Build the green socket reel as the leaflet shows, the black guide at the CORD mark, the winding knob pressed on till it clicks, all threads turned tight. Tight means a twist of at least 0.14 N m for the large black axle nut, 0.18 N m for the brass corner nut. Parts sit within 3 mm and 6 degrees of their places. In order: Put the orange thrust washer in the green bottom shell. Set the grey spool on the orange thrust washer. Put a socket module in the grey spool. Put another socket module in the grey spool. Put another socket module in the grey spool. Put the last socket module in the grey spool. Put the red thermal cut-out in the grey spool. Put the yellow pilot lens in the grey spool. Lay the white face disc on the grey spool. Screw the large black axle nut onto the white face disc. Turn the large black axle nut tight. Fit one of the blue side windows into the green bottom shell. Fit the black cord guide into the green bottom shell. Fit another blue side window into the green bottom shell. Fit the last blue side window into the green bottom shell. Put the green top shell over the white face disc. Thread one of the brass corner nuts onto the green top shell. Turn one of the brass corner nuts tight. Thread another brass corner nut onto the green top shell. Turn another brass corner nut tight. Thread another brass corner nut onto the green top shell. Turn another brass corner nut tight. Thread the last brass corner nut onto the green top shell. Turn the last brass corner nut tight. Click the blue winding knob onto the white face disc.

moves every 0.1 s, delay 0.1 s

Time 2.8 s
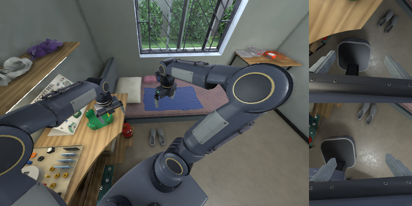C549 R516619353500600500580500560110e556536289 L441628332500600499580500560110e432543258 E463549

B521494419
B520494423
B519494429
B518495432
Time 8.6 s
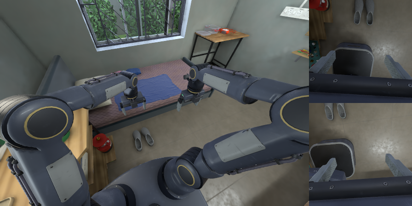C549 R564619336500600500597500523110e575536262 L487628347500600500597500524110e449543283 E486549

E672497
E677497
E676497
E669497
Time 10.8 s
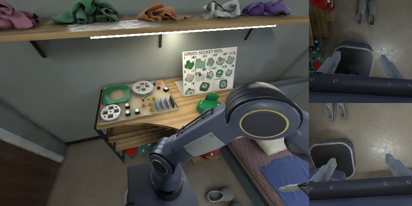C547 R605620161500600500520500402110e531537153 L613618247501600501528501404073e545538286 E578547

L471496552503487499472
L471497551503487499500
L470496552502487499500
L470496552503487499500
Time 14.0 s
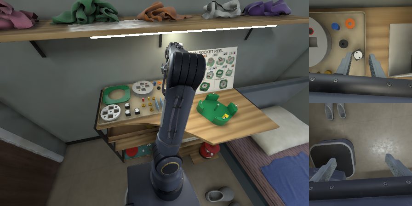C547 R605620161500600500520500402110e531537153 L522607410494596528599502516038e527540318 E578547

L475504542502489499500
L481516531502492499500
L488524518502495499500
L495526507
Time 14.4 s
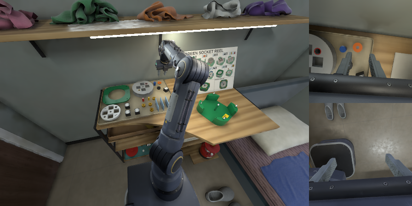C547 R605619161500600500520500402110e531537152 L513611425491595529596501529038e533550332 E578547

L499521500
L499510498
hold
hold
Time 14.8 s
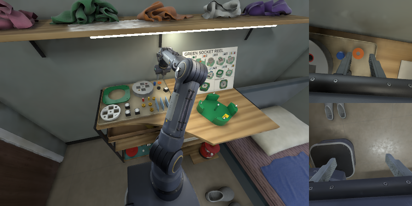C547 R605619161500600500520500402110e531537152 L512619426491595530595500530038e533551333 E578547

L500499499
hold
hold
L500498499
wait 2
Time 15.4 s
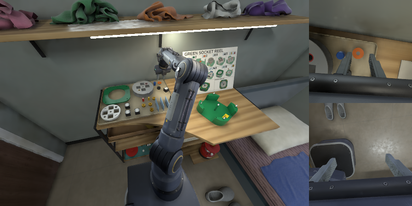C547 R605619161500600500520500402110e531537152 L513618426491595530595500530038e533551333 E578547

hold
L496507500494503498503
L494514501489505497500
L494519501491504497500
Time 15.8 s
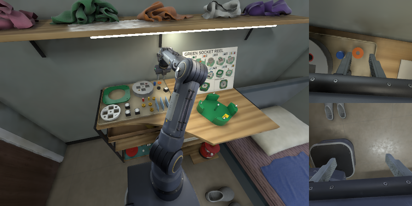C547 R605620161500600500520500402110e531537153 L512620426493597525596500527038e532555338 E578547

L498517500497502499500
L499516499
L500515499
L499508499
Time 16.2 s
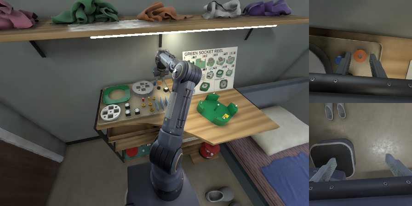C547 R605619161500600500520500402110e531537152 L511627426495598520597500525041e532557340 E578547

L499502499
hold
L500499499500500500497
hold
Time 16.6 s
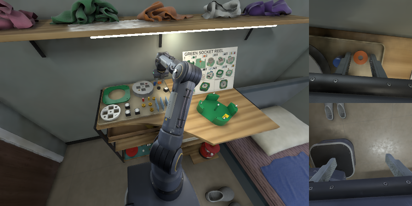C547 R605619161500600500520500402110e531537152 L511629426495598520597500525041e533557340 E578547

hold
hold
hold
L499499499500500499497
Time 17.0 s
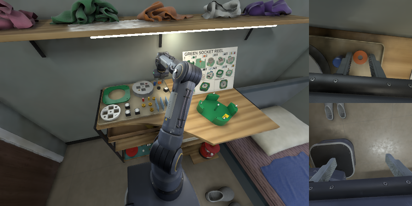C547 R605619161500600500520500402110e531537152 L511629426495598520597500525038e533557340 E578547

hold
L499499499501500500497
hold
L500499499500500500497
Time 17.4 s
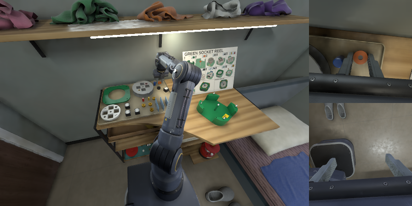C547 R605619161500600500520500402110e531537152 L511629426495598520597500525032e533557340 E578547

hold
hold
hold
hold
L499486500
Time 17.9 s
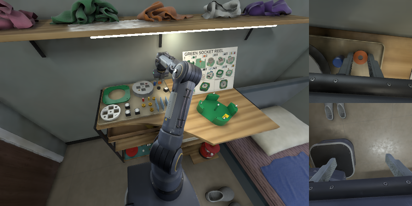C547 R605619161500600500520500402110e531537152 L511629426495598520597500525031e533557340 E578547

L500474497500501500500
L505473483500505500500
L511481468500509500500e497471467
L515487456500512500500e490465456
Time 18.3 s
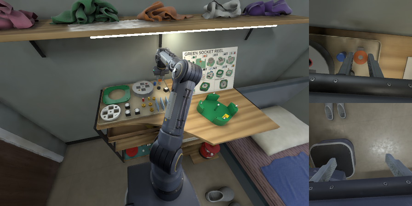C547 R605619161500600500520500402110e531537152 L513621422496598520598500520031e531550332 E578547

L517490451500514500500
L519491449500515500500
L522491450499515500500
L527492453499516500500e423489470
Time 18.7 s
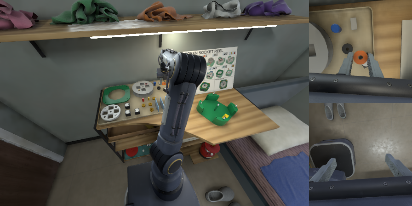C547 R605620161500600500520500402110e531537153 L520617402500598521600500500031e514537313 E578547

L531491458500516500500e431500483
L537489463500516500500e452504490
L543490466500515500500
L547491471500515500500
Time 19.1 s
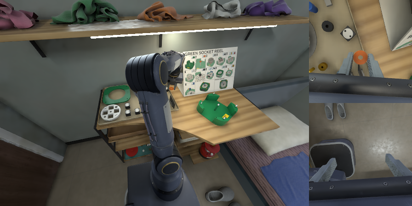C547 R605619161500600500520500402110e532537153 L534613386505598521597500477031e492537308 E578547

L547492474499515500500
L549493475499515500500
L549494475500515500500
L549495475500515500500
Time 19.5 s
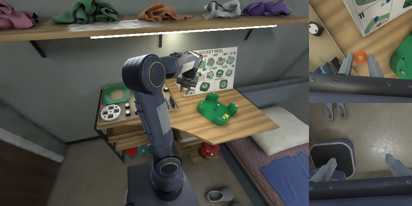C547 R605620161500600500520500402110e531537153 L552611376508598519591500459031e494537309 E578547

L549497476500515500500
L550498476500515499500
L548498476500515499500
L549499475499516499500
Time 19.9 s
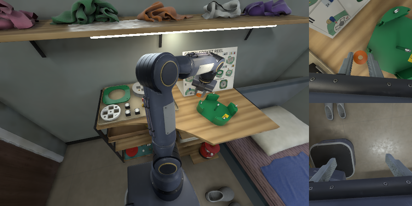C547 R605620161500600500520500402110e531537153 L575609365513598517579500439031e506536311 E578547

L547499476499515500500
L544500477500513500500
L537500480500511499500
L521505489500507499500
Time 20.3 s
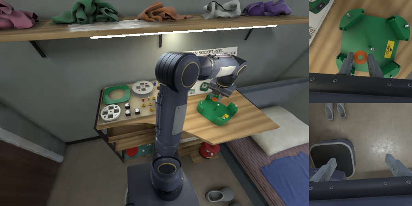C547 R605620161500600500520500402110e531537153 L594609355515598514565500424031e519536310 E578547

L507510497
L499508500
L498503500
hold
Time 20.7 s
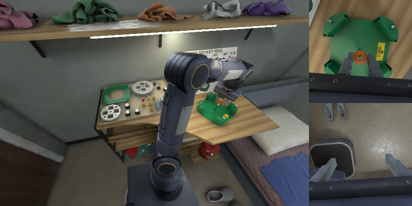C547 R605620161500600500520500402110e531537153 L598612353516598513561500421031e521536310 E578547

hold
hold
hold
L498499500
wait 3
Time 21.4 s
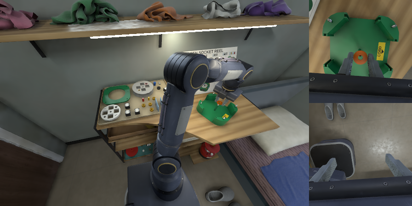C547 R605620161500600500520500402110e531537153 L597613353516598513561500421031e521536310 E578547

L499501501
L500503502500499500500
L500503502
L500502501
L499504500
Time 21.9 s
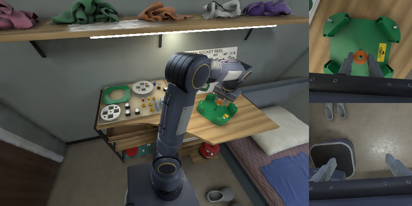C547 R605620161500600500520500402110e531537153 L598614354516598513562500422031e522536310 E578547

L499507500
L499509500
L499511500
L499516499
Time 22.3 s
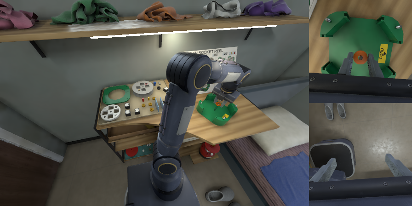C547 R605620161500600500520500402110e531537153 L598618354516598513562500422032e523536310 E578547

L499520499
L499522500
L499522500
L499516500
